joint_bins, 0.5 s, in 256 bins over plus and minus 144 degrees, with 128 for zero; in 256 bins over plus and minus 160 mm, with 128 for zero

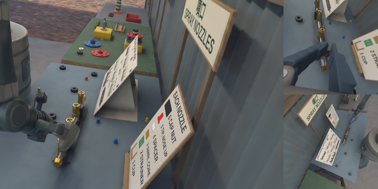R joints 73 63 98 48 61 9, 315 -378 946, 51 57 -65, 81 -58 12, 9. Torso joints 373. Base. Camera 317 -1025 1460, 29 83 -48, 96 -24 16

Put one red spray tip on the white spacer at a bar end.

128 129 128 128 128 128 19 128 128 128 128
